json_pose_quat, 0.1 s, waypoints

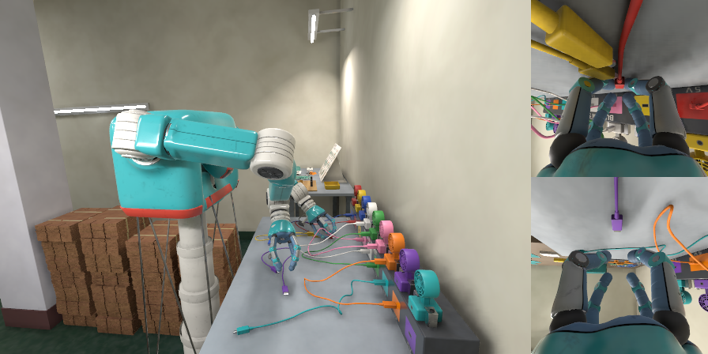R 352 -144 77, 19 -67 -71, 82 -28 49, 34, tips 0 -24 123, 24 0 123, 0 24 123, -24 0 123. L 476 224 18, 62 -34 -71, -10 86 -50, 18, tips 0 16 122, 16 0 121, 0 -15 121, -15 0 121. Base. Camera 466 -827 465, -22 96 -19, 97 22 -5
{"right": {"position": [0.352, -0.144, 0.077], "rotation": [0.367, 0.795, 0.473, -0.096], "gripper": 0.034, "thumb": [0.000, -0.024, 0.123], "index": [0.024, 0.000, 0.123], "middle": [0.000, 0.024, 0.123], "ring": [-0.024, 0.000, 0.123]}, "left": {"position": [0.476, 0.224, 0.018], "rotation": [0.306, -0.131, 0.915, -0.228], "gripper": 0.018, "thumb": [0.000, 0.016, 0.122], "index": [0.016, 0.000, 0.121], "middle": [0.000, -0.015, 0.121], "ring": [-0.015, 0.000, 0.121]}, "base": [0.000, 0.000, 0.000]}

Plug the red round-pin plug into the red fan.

{"right": {"position": [0.352, -0.144, 0.078], "index": [0.025, 0.000, 0.124], "ring": [-0.025, 0.000, 0.123]}, "left": {"rotation": [0.305, -0.132, 0.915, -0.228], "gripper": 0.012, "thumb": [0.000, 0.012, 0.120], "index": [0.009, 0.000, 0.119], "middle": [0.000, -0.008, 0.119], "ring": [-0.008, 0.000, 0.119]}, "base": [-0.001, 0.000, 0.000]}
